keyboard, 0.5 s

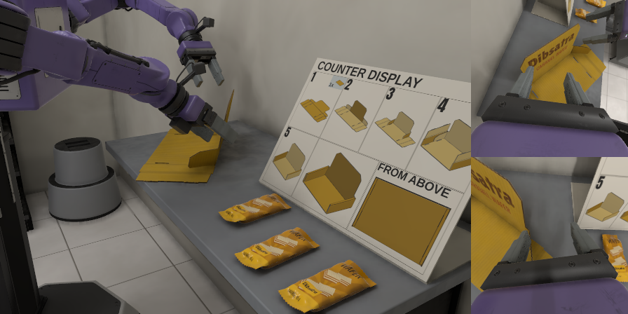R -38 288 902, 65 67 36, 62 -20 -76, 80. L -73 212 1167, 40 70 -59, -79 -6 -60, 61. Base. Camera 386, 0 35 94, 100 0 0

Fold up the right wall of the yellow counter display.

L> d38 r10 s72 k2 e20 j3 z7
